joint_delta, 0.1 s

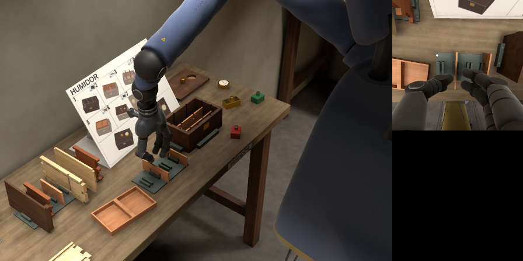R joints 116 -2 -120 104 -59 19 -84, 644 154 99, 0 -8 -100, 12 -99 8, 16, tips 0 -20 176, 15 18 178, -15 18 178. Torso joints 693. Base. Camera -328 948 1175, 55 -56 -62, -71 -70 0

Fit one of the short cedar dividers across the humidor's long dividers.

R496500498500502494502501t500500500i500500500m500500500
